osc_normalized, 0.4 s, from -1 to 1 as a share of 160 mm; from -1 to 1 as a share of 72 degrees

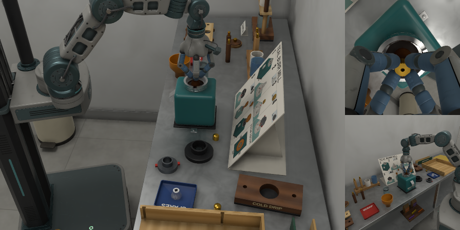R 565 -123 203, -1 0 -100, -98 20 1, 17, tips 0 -18 155, 18 0 156, 0 18 156, -18 0 156. Base. Camera 288 -1358 1057, 11 76 -64, 98 -18 -3

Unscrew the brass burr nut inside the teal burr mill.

[-0.002, -0.002, -0.009, 0.000, 0.000, 0.000, 0.80, 0.000, -0.098, 0.050, 0.167, 0.000, 0.094, 0.000, 0.173, 0.101, -0.166, 0.000, 0.100, 0.000, 0.000, 0.000]
